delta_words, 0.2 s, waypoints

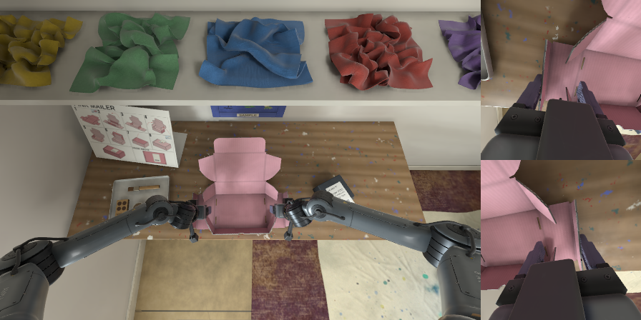R 172 866 116, -9 97 21, 100 8 3, 70. L -170 866 110, 8 97 21, 100 -8 0, 70. Base. Camera 937, 0 93 36, 100 0 0

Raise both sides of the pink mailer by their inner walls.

R right 12 down 3 tipright 2 close 40 L left 12 down 3 tipleft 2 close 40 B500500500
